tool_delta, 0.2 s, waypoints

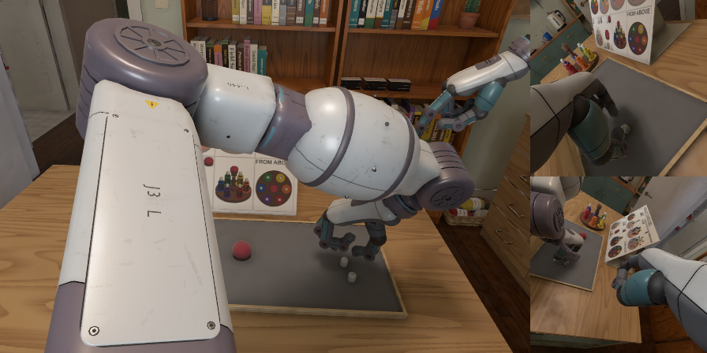R 400 279 664, 0 100 0, -95 0 30, 0, tips 44 96 117, 40 136 150, 8 50 80. L 174 488 536, 0 100 1, 93 1 -37, 11, tips 24 -36 133, 26 -81 135, 9 -55 92. Camera 530, 1 50 86, 100 -3 0

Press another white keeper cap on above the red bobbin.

R500500500t500500500i500500500m500499500 L500499507500500500499t500500500i501500500m500500500
